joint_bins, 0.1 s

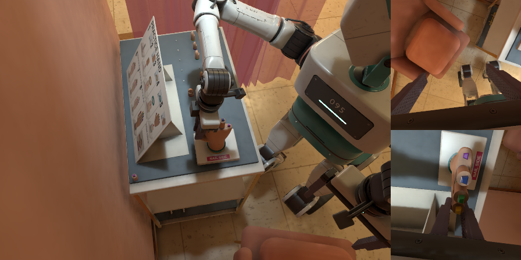R joints 122 45 -106 107 -77 90 -92, 461 -222 915, 15 -8 -99, 49 87 0, 20. L joints 152 34 -122 91 138 -99 47, 396 194 1077, 0 0 -100, 0 -100 0, 128. Torso joints 217. Base. Camera 709 115 1742, -26 -37 -89, -80 60 -1

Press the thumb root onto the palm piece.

128 128 128 128 128 128 128 61 128 128 128 128 128 128 128 255 128 128 128 128
